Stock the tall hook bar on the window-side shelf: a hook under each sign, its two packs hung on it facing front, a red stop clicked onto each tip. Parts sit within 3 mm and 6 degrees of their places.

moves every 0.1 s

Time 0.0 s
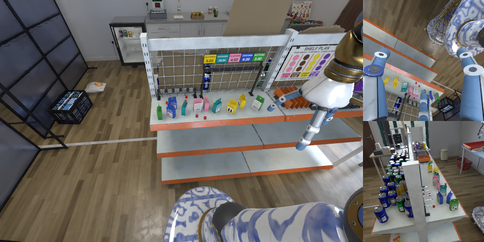C548 R582575319500600500401500489142t500418647i571541647m429541647e544530249

hold
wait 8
R499500500500501500500
R494503502501506501500t500506500i495497500m505497500
R486506505503513501500t500512500i490494500m510494500
R475510509505523502500t500511500i490494500m510494500
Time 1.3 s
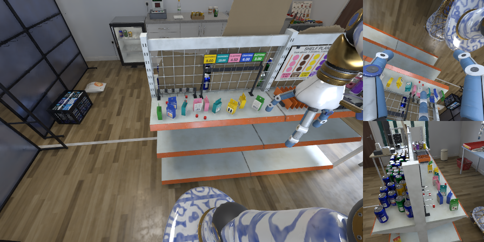C548 R577577320499600503400499504129t500427647i563536647m437536647e544531247

R465515512507532504500t500509499i491495499m509495499
R459518513508537505500t500506500i491495500m509495500
R457518514508539506500t500505500i490495500m510495500
R457518514508539508500t500506500i490494500m510494500
R456518515508539509500t500507500i490494500m510494500
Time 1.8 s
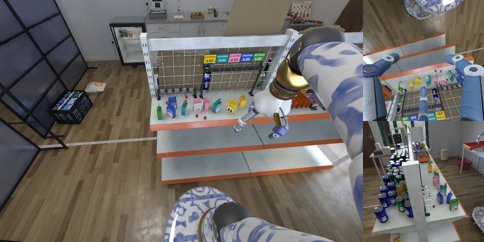C548 R555587328497598519428485567100t500438647i549528647m451528647e539533238

R456518514508539510500t500508500i490494500m510494500
R457519514508538512500t500508500i490494498m510494498
R457519515508538514500t500508500i490494494m510494494
R457518515507537515500t500508500i490494490m510494490
R456518514507537516500t500508500i489494488m511494488
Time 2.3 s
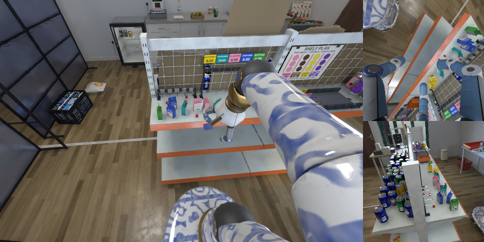C548 R531597337495594535496465594066t500451647i532518639m468518639e532534234

R456519514507537517500t500511495i490494492m510494492
R457519514507536518500t500512491i490495496m510494496
R457518515507535520500t500512489i491495499m509495499
R458518514507533520500t500512490i490494499m510494499
R462517513507530519500t500509494i489494499m511494499
